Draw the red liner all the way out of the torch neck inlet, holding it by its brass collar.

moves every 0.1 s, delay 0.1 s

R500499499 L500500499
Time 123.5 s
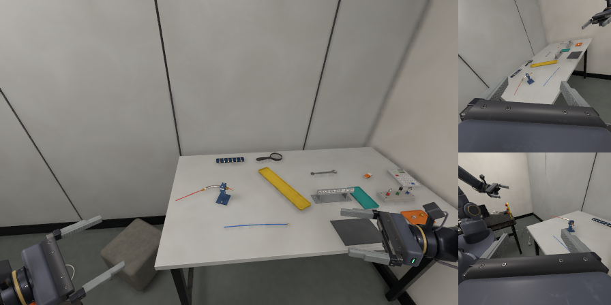C532 R574609329407518530531501595110e594549261 L435601317565519574563541434110e442538237

R497501503500500499500
R492502509500500497496
R485505518500501494500
R480508528500502492487
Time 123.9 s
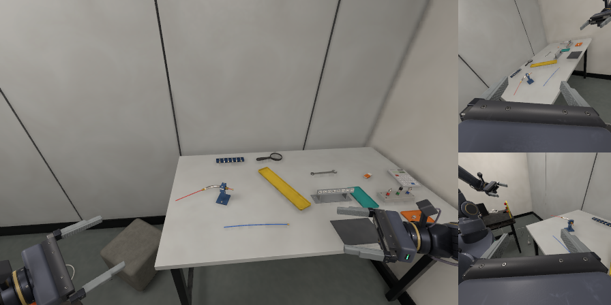C532 R571609332407521530531500595106e594549261 L435601317565519574563541434110e442538237

R475511535500502490500
R472513539500502489488
R471515540500502488500
R471516540500502487486
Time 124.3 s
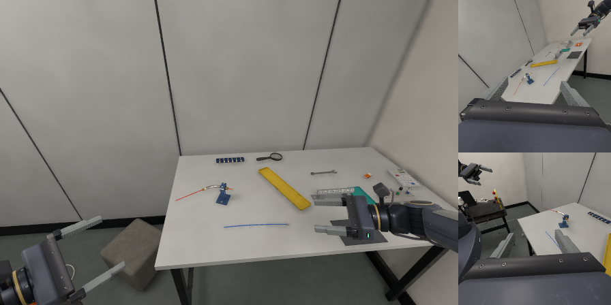C532 R560615348412535532533495594084e594550265 L435601317565519574563541434110e442538237

R471517541500502487500
R471518540500502488487
R471519541500502488500
R472519540500503488489 L499499499
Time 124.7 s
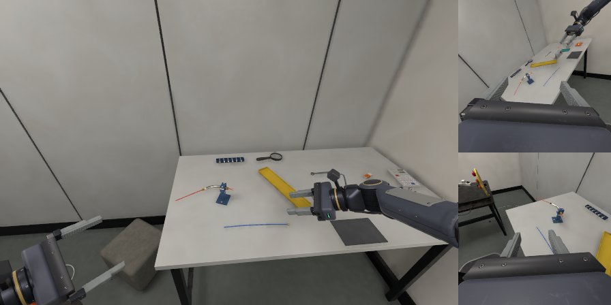C532 R548623366420550534533490594058e595553276 L435601317565519574563541434110e442538237

R472520540500503487500
R473521539500502487494
R473522540500502487500 L500500499
R474521539500503488500
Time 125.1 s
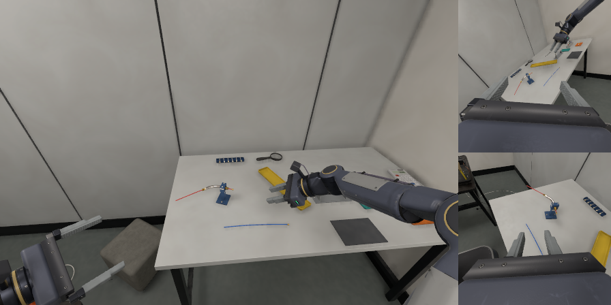C532 R536632383432564535533484593041e590558292 L435601317565519574563541434110e442538237

R474521538500503488500
R474523538500502488500
R474524538500502487500
R475525537500502487500
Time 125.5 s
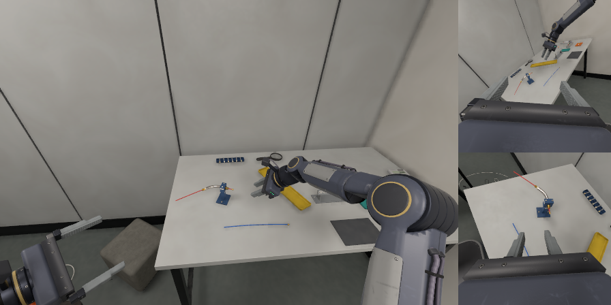C532 R524642400445575537532479592041e576563308 L435601317565519574563541434110e442538236

R474526538500502487500
R475527537500502488500
R477526534501502488500
R480526532501502489500
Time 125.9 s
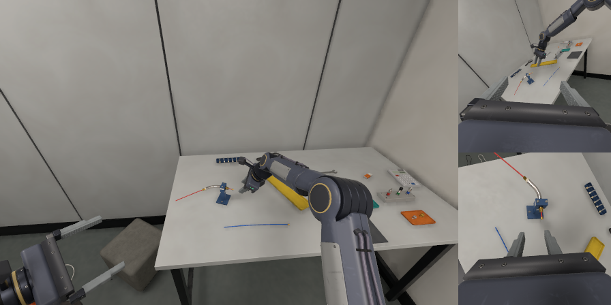C532 R513653417461584537530473592041e556574322 L435601317565519574563541434110e442538236

R485523524500502491500
R490520516500502493500
R495512509501501496500
hold
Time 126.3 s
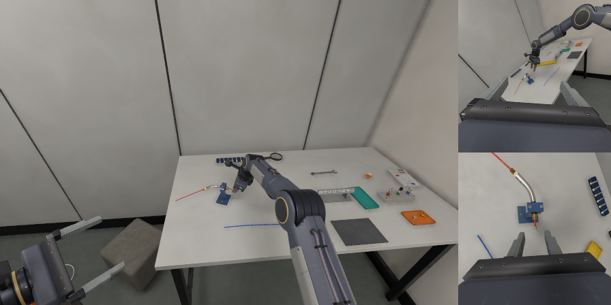C533 R507663426472588538529470591041e542590329 L435601317565519574563541434110e442538236

hold
hold
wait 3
R501498498
hold
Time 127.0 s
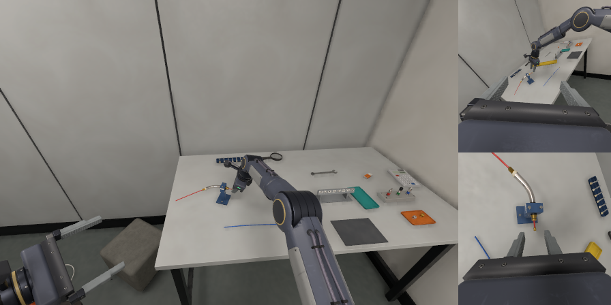C532 R507663427473588539528469591041e540592330 L435601317565519574563541434110e442538236

R501499499
hold
R501501500500500500494
R499505501
